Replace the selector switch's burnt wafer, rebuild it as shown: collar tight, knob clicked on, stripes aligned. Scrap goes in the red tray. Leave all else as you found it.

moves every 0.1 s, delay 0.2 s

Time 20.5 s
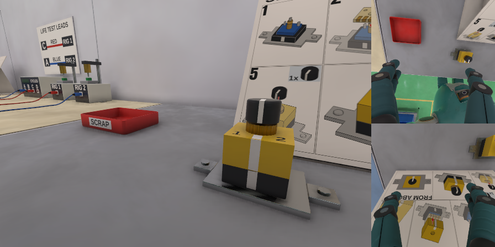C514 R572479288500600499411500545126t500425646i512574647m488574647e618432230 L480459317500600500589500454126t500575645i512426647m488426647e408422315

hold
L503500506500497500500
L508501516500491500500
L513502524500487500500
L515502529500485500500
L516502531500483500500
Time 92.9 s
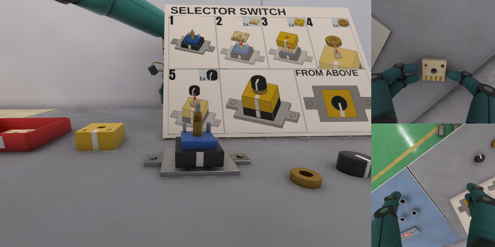C514 R593479288500600499411500545126t500425646i512574647m488574647e622435221 L486521396500600499439501579052t500535633i512465634m488466634e444453335

Lt500501500
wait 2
Lt500495497i500505496m500504496
Li500505497
Lt500496498i500505498m500504498
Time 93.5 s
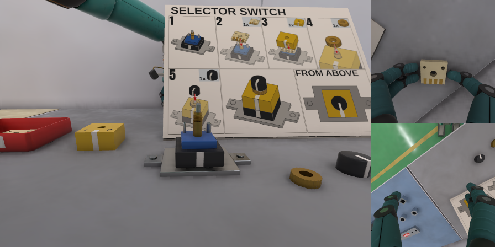C514 R593479288500600499411500545126t500425646i512574647m488574647e622435221 L486522396500600500439500579052t500535632i512466634m488466634e444454336

Li500504499m500504499
L500499499t500503502i500501499m500501499
Lt500500501i500502499m500502499
Lt500497500i500502499m500502499
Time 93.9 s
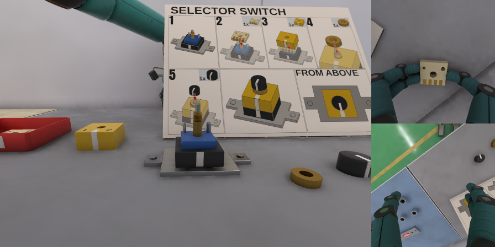C514 R593479288500600499411500545126t500425646i512574647m488574647e622435221 L486523396500600500439500579044t500532630i512471631m488471631e444454336

Lt500495499i500504499m500503499
L500494500i500504499m500504499
L500485500t500496498i500504499
L497478499500503500500t500496497i500504499m500504499
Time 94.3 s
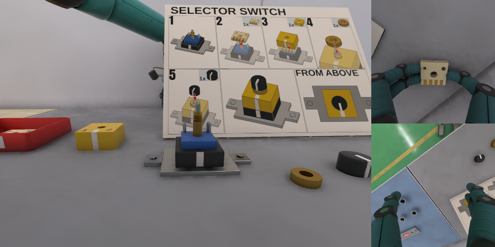C514 R593479288500600499411500545126t500425646i512574647m488574647e622435221 L486523396500600500439500579043t500531631i512472630m488472630e443453335

L493475497500508500500
L487478493500512500500t500494497i500506499m500506499
L478486489500514500500
L472492484500515500500
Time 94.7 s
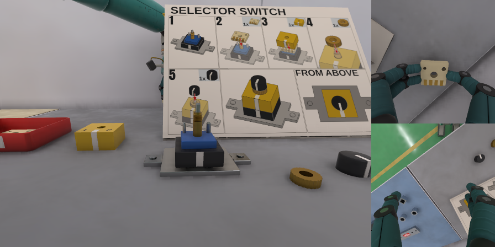C514 R593479288500600499411500545126t500425646i512574647m488574647e622435221 L484513395500600500445500584042t500531630i512472630m488472630e439448334

L469494481500517500500
L469495478500518500500
L471495475500518500500
L474494472500518500500
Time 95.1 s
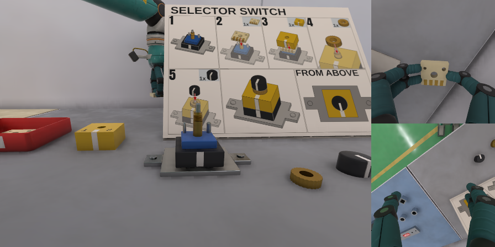C514 R593479288500600499411500545126t500425646i512574647m488574647e622435221 L472509388500600500467500594041t500531629i512473631m488473630e421444330

L476494469499518500500
L479494467499518500500
L483494466500519501500e471495481
L487494464500519501500e474493480
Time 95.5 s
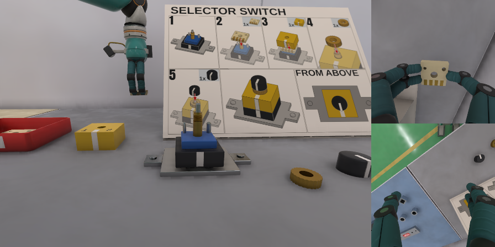C514 R593479288500600499411500545126t500425646i512574647m488574647e622435221 L461507376500600500494500600041t500531629i512473631m488473630e405442322

L490495463499518500500
L493495462499517500500
L495495462499518500500
L497495462499518500500
